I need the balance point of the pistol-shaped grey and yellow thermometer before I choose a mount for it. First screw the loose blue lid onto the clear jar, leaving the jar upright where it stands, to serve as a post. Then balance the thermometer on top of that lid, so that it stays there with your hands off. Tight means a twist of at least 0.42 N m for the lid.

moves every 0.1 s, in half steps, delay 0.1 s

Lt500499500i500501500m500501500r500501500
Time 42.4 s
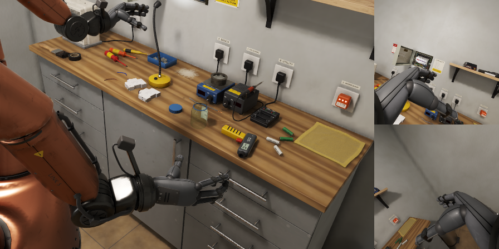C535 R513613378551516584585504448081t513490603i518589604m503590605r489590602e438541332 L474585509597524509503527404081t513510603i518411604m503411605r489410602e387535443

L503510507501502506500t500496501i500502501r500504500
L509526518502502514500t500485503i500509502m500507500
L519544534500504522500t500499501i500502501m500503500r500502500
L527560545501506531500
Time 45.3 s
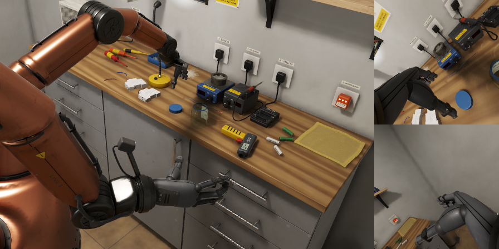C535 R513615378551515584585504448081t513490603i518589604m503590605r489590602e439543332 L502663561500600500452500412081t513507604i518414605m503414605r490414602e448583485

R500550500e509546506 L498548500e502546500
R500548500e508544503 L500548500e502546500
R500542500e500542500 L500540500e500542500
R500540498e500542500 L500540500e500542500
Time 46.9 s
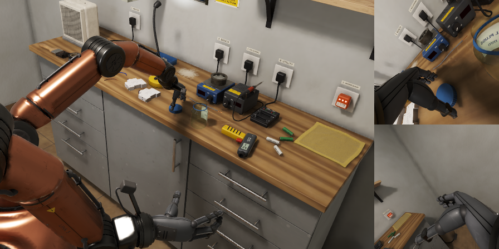C535 R513638378551516584585504448081t513490603i518589604m503590605r489590602e438566332 L502687560500600500452500412079t513506604i518415606m503415605r490415602e447606485

L496520499t500495500i500504500m500505500r500505500
L498512500t500495500i500504500m500505500r500505500
L500504500t500494500i500504500m500505500r500505500
Lt500494500i500504500m500505500r500505500
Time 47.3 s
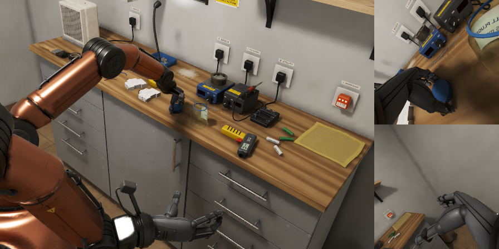C535 R513638378551516584585504448081t513490603i518589604m503590605r489590602e438567332 L501691560500600500452500412066t513499604i518420606m503422605r490422602e448608485

Lt500495500i500504500m500505500r500505500
Lt500495500i500504500m500505500r500505500
Lt500495500i500504500m500505500r500505500
L498500500t500495500i500504500m500505500r500505500
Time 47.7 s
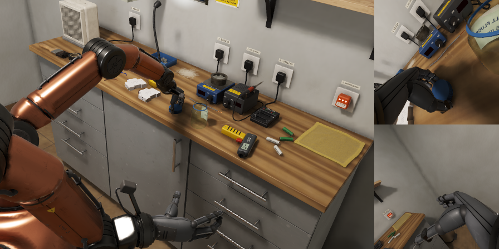C535 R513638378551516584585504448081t513490603i518589604m503590605r489590602e438567332 L501692560500600500452500412054t513493604i518425606m504428605r490428602e448608485

Lt500501500i500504500m500499500r500505500
Li500504500m500499500r500505500
Li500504500r500505500
Li500504500r500505500
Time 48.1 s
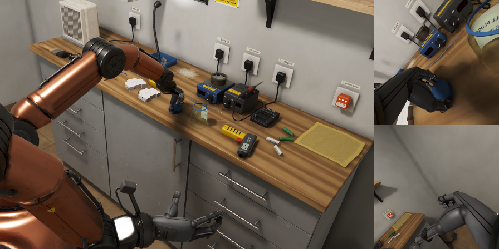C535 R513638378551516584585504448081t513490603i518589604m503590605r489590602e438567332 L501692560500600500452500412052t513493604i518430606m503428605r490434602e448608485

Lt500495500i500501500m500501500r500499500
Lt500488500i500502500m500503500r500497500
L500498500t501483498i500505499m500505499
L500494500i500507499r500502500
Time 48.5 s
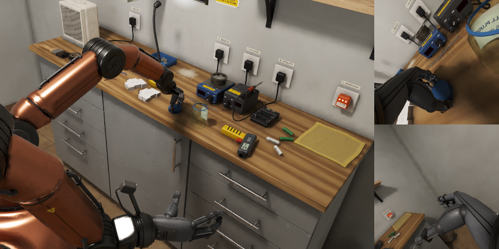C535 R513638378551516584585504448081t513490603i518589604m503590605r489590602e438567332 L501692560500600500452500412049t513492605i518431606m503429605r490435602e448608485

L500488500t500486498i500510499m500506499r500504499
L502480498502498500500m500507499
L505470495504494501500
L510448488506488499500m500505499
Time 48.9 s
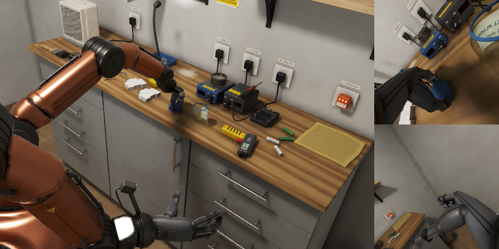C535 R513638378551516584585504448081t513490603i518589604m503590605r489590602e438567332 L501689560500600500453501412047t513490604i518431605m503430605r489435602e448607485

R500500498 L513426482509482497500
L521412473513472498500
L530412465515466496500
L543424450519462497500
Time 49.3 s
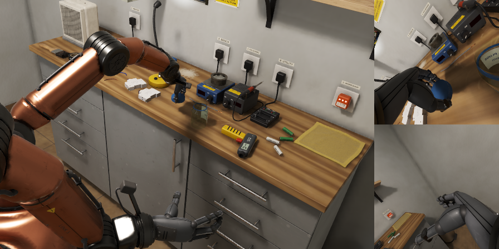C535 R513638378551516584585504447081t513490603i518589604m503590605r489590602e438567332 L504673556501600508469508405047t513490604i518432605m503430605r489436602e456598468

L551442440519458497500
L561464429519462497500
L563484426515468496500
L556496434511476498500
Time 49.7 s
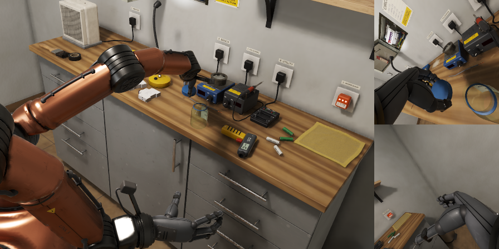C535 R513638377551516584585504448081t513490603i518589604m503590605r489590602e438567332 L514663545499598520495520402047t513490604i518432605m503430605r489436602e466602452

L541500452509484497500
L523500471504492499500
L510500488502496500500
L505500497500498500500
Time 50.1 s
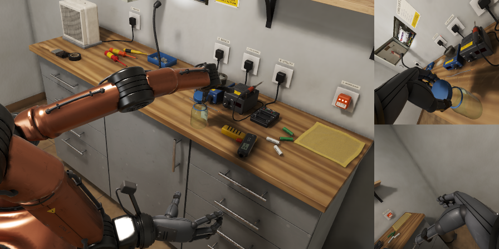C535 R513638377551516584585504448081t513490603i518589604m503590605r489590602e438567332 L523662535498597526508526404047t513491604i518432605m503430605r489436602e472609444

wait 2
L498500500
hold
L500500500t500481498i499510499m501506500r501503500
L498510502t501471494i499516498m501509499r501504500
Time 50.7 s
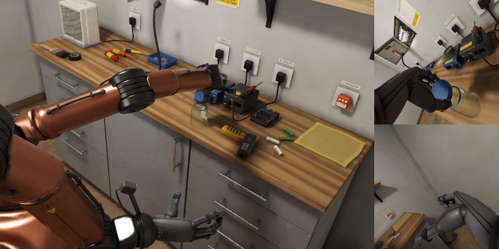C535 R513638377551516584585504448081t513490603i518589604m503590605r489590602e438567332 L524662534498597526509526404047t513491604i518432605m503430605r489436602e472610444

L495520503t501467491i499519496m501510498r501505500
L497522504t501466491i499520496m500512498
L500518502r500506499
L500510502
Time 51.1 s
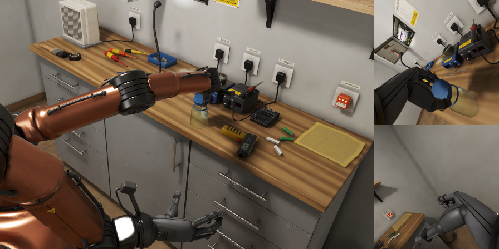C535 R513638378551516584585504448081t513490603i518589604m503590605r489590602e438567332 L523666535498597526509526404046t513490604i518432605m504430605r490436602e473611444

L498506502
L497502504
L499500506
L499498508
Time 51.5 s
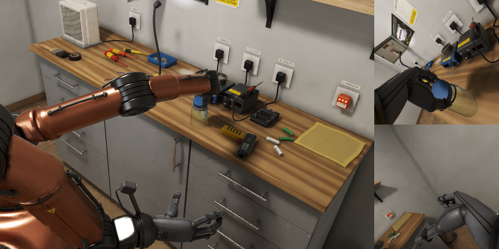C535 R513638377551516584585504448081t513490603i518589604m503590605r489590602e438567332 L523667535498597526509526404046t513490605i517433605m503431606r489436602e473612444

L499500508498500500500
L499502506490500498500
L499504508482500499500
L499504508478500498500
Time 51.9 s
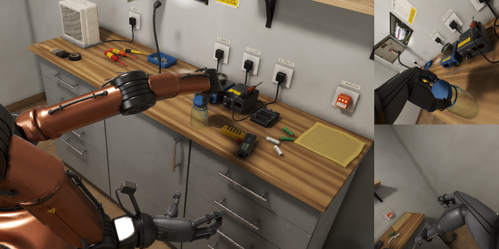C535 R513638377551516584585504448081t513490603i518589604m503590605r489590602e438567332 L523668537498597523509523403046t513490605i517433605m503431606r489436602e472612447

L499504506476500498500
L499504504478500498500
L497504504482500499500
L498504502488500498500
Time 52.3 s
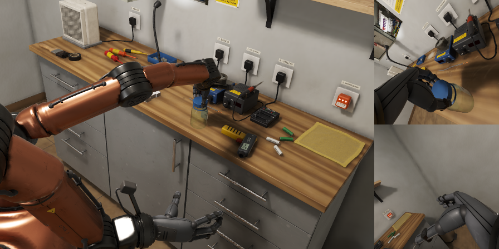C535 R513638377551516584585504448081t513490603i518589604m503590605r489590602e438567332 L523669537499600506510506401046t513490605i517433605m503431606r489436602e469612456

L500502500492500499500
hold
L500500500
hold
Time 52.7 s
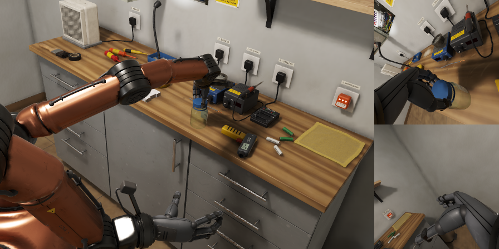C535 R513638377551516584585504448081t513490603i518589604m503590605r489590602e438567332 L523669537500600500510500400046t513490605i517433605m503431606r489436602e468613460

hold
L498506500
L498512500
L500512500500506500500
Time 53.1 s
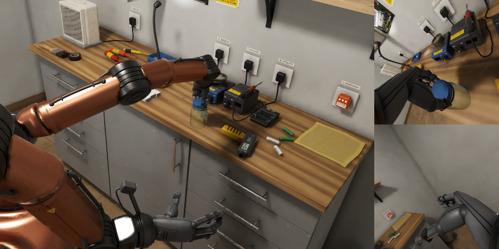C535 R513638377551516584585504448081t513490603i518589604m503590605r489590602e438567332 L523670537500600500509500400046t513490605i517433605m503431606r489436602e468613460

L500514500500514500500
L498516502500534500500
L498514502500554502500
L498516500498566502500
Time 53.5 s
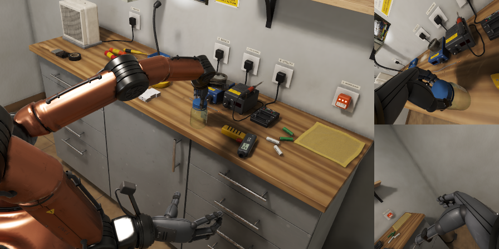C535 R513638377551515584585504448081t513490603i518589604m503590605r489590602e438567332 L523670537501600501491501400046t513490605i517433605m503431605r489437602e467609459

L496518501498574502500
L494520501498578502500
L494522501498578502500t500465490
L494524501497576504500
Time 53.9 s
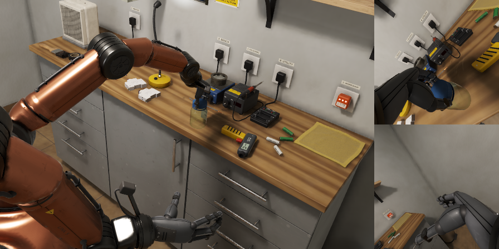C535 R513638377551515584585504448081t513490603i518589604m503590605r489590602e438567332 L523670536501600500440501420046t514490605i517433605m503431605r489437602e457598467

L493524503499578504500t502465490
L491526503498578502500
L491526503498578502500
L493526503498578502500
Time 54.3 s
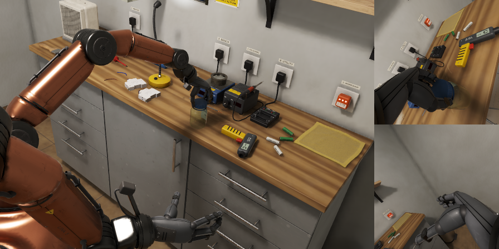C535 R513638377551515584585504448081t513490603i518589604m503590605r489590602e438567332 L523670536501600501406501465045t517490604i517432605m503431605r489438602e443599484

R503500507 L493524503498574502500
R500502526500498500500 L493520505498548502500
R498504550498496500500 L493512503498516502500
R497506575498494500500 L496500501498490502500
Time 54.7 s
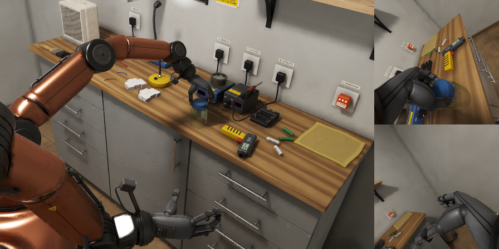C535 R512639381550515585586504448081t513490603i518589604m503590605r489590602e438567333 L522670536501600501400501506045t517489604i517432605m503431605r489438602e440611493

R494508592498494500500 L496488499498472502500
R493510598498492500500 L495476493500456502500
R491512598496492501500 L496468487502444500500
R492512596498492502500e513512569 L494472485502438500500
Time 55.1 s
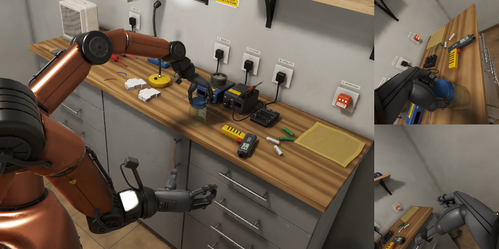C535 R511641401546517587588503453081t513490603i518589604m503590605r489590602e443568344 L521667535500600500402500481045t517489604i517432605m503431605r489437602e438603490

R491512598498492500500 L492480485500436500500
R493514598496490499500 L492484485500434500500
R492516596496490499500 L491484480500434500500
R492516594498492500500 L490484478500434500500
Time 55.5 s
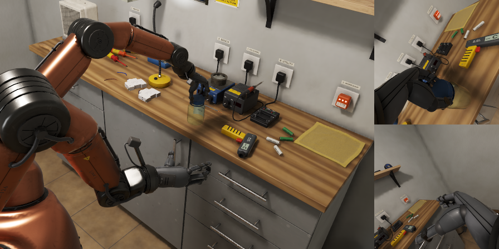C535 R510644422540519590591502459081t513490603i518589604m503590605r489590602e446571358 L520663532500600500422500438045t517489604i517432605m503431605r489437602e442590477

R492518596498492500500 L490486478502434500500
R493520598498490502500e503526563 L489490480502434500500
R494520596496490501500 L489490480502434500500
R494520594496490499500 L487492480502434500500
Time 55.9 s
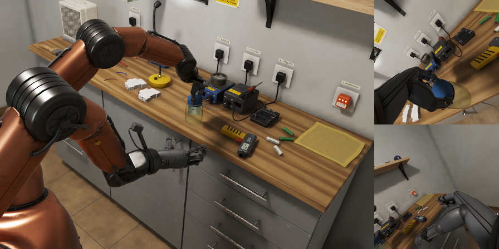C535 R508648444533521592594502465081t513490603i518589604m503590605r489590602e447577372 L517661527500600500461500408045t517489604i517432605m503431605r489437602e452586459

R492524594498488500500 L490496478500434500500
R492524596498488500500 L489500480500436500500
R494526594496488499500 L489500482500436500500
R494528594496488501500e497546554 L489500482500434500500
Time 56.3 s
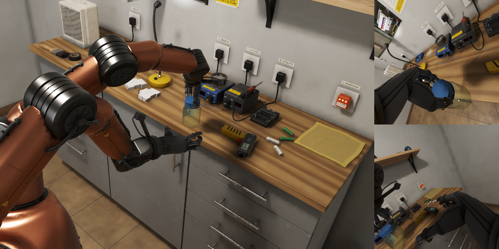C535 R507653465526523594596501474081t513490603i518589604m503590605r489590602e448585384 L514661523500600500509500400045t517489604i517432605m503431605r489437602e461592447

R492530594496488501500 L489502482500434500500
R492532592496488499500 L489502482500436500500
R495532590496488499500 L487502484500436500500
R499538587498492500500 L487502484498436500500t501466490m501511497e514546539
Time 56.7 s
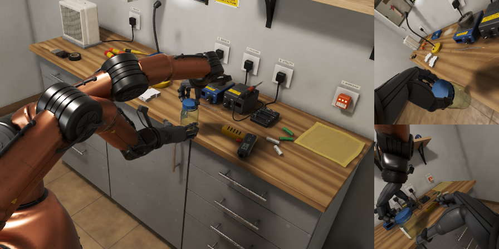C535 R505660486517526595598500483081t513490603i518589604m503590605r489590602e448596396 L512661520500600500555500417045t517489604i517432605m503431605r489437602e468602446

R506542584498494500500 L487502484498436500500e503544553
R508540570 L486500487500446500500e502540549
R508532550500498500500 L488500490500458500500
R507518528 L494500489500472500500
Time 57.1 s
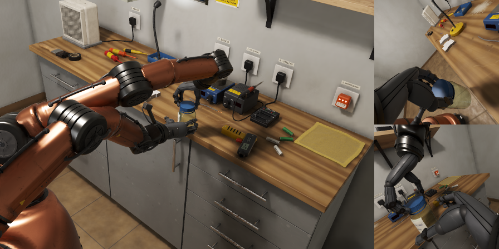C535 R506669503513528595599500487081t513490603i518589604m503590605r489590602e448612406 L509661517500600500585500448045t517489604i517432605m503431605r489438602e470611455

R504510513 L497500493500484500500
hold
R500500500 L498498500
hold
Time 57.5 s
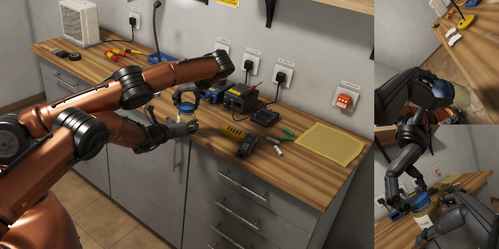C535 R507671506512527595599500487081t513490603i518589604m503590605r489590602e447618409 L509661516500600500590500457045t517489604i517432605m503431605r489438602e470616458

hold
hold
R512502514t500505501i500495501m500495500r500495500
R524504526
R523508530t500505501i500494501m500495500r500495500
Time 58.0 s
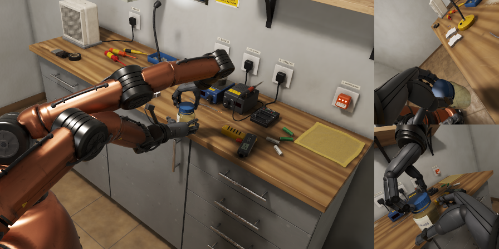C535 R508671507513527595599500487081t513491604i518587605m503588605r489588602e447620409 L509661516500600500590500457045t517489604i517432605m503431605r489438602e470615458

R515506529t500506500i500495500m500495500r500495500
R504504523i500495500m500495500r500495500
R500502514t500505500i500496500m500495500r500495500
R499502506t500505500i500496500m500495500r500495500
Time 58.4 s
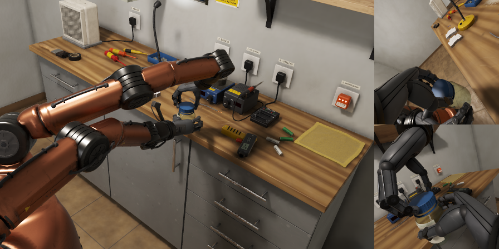C535 R512673513512527595599500487070t513498604i518579605m503581605r490581602e447630412 L509661516500600500590500457045t517489604i517432605m503431605r489438602e470615458

Rt500506500i500496500m500495500r500495500
Rt500501500i500496500m500495500r500495500
Rt500499500i500496500m500495500r500495500
Ri500496500m500495500r500495500
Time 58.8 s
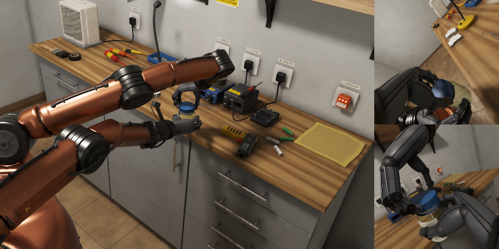C535 R512673514512527595599500487061t513502604i518575605m503575605r490575602e446632412 L509661516500600500590500457045t518489604i517432605m503431605r489438602e470615458

Ri500496500m500501500r500495500
Rt500503501i500501500m500500499r500496500
Rt500517501i500495500m500496500r500499500 L500498500500504500500
Rt501530498i500487499m500492499r500497500 L502498500500526500500
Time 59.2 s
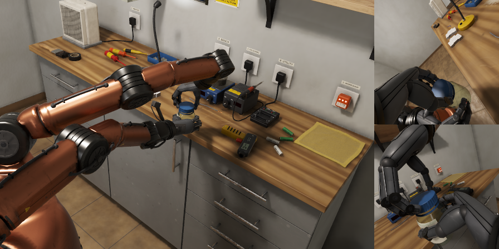C535 R512673514512527595599500487061t513499604i517572605m503574605r490571602e446632412 L509661516500600500590500457045t518489604i517432605m503431605r489438602e470615458

Rt502536495i500481498m500490499r500495500 L500496500500552500500
Rm500489498 L498494498500568500500
Rt501533494r500494499 L498494498502578500500
L500496500502582500500
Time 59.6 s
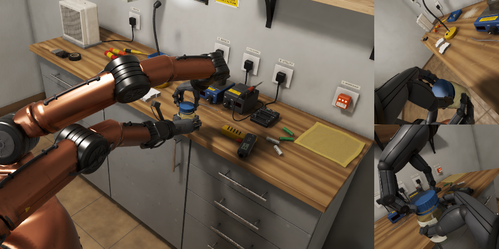C535 R512673514513527595599500487056t514504605i518571606m503573605r489572602e446632412 L509661516500600500571500430045t519490604i517432605m503432605r489438602e468603448

Rr500493500 L500496500500584500500t497466490
L498496500500586500500
L498496500502586500500
L498496500502584500500
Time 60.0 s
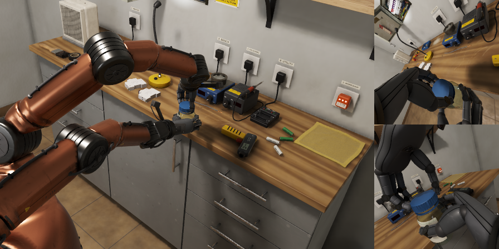C535 R512673514513527595599500487056t514503604i518571606m503572605r489571602e446631412 L509661515500600500515500401045t519490604i517432605m503432605r489438602e458586442

L496498501500584502500
L493500503498584502500
L493502503498580500500
L494502501498574500500
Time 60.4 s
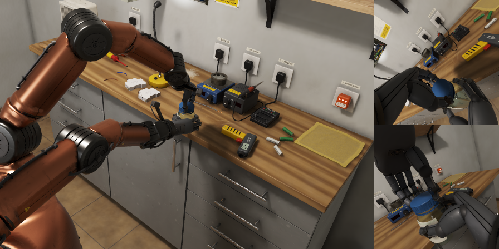C535 R511673514513527595599500487056t514503604i518571606m503572605r489571602e446631412 L509662514499600500453499412045t519489604i517432605m503432605r489438602e444577452

L494500501498566502500
L493500503498562500500e445512574
L493500505498560500500t496467491r501504499
L493500503498562500500
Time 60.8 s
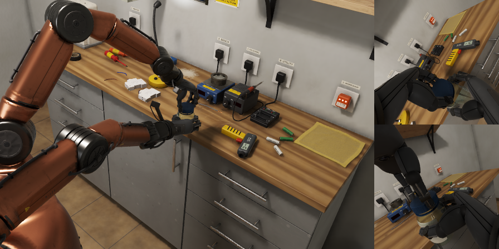C535 R511673514513528595599500487056t513503604i518570606m503572605r489571602e446631412 L509661514500600500415500447045t519489604i517431605m503431605r489438602e431576469

L493500505498562502500e465532563
L493500505496554499500
L495500503496542499500
L495500505498534500500
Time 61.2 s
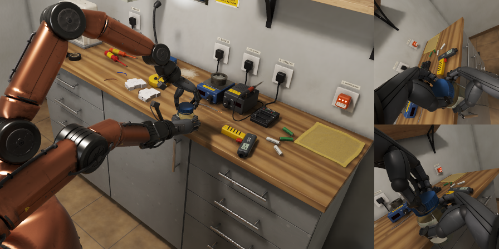C535 R511673514512528595599500487056t513502604i518570606m503572605r489571602e446632412 L509661513500600501401500490045t518489604i517431605m503431605r490438602e423582481

L493500505498530500500
L493500505498528502500
L493500505498530502500
R504496499500498500500 L495500505498530502500
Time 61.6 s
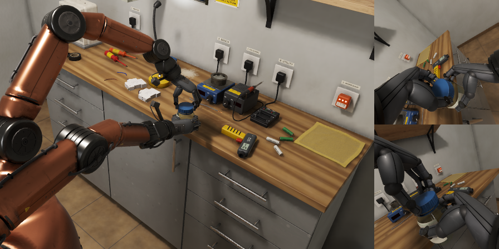C535 R511673514513528595599500487056t513502604i518570606m503572605r489571602e446632412 L508661514501600501401501514045t518489604i517431605m503431605r490437602e422587486

L495500505498530502500t494468491i500522496
L493500503498524502500
hold
Rt500535495i499484498r501494499
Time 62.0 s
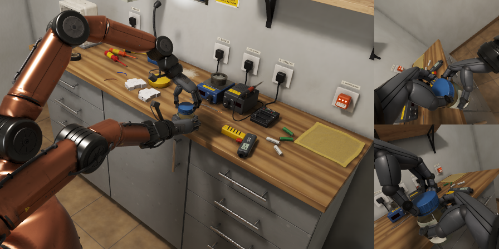C535 R511673514513528595599500487056t514502604i518570606m503572605r489570602e446632412 L508661514500600500406500534045t520488604i517430605m502431605r490438602e424591490

hold
R504498499 Lt491468491
L495502505500508502500
L495502503500516502500
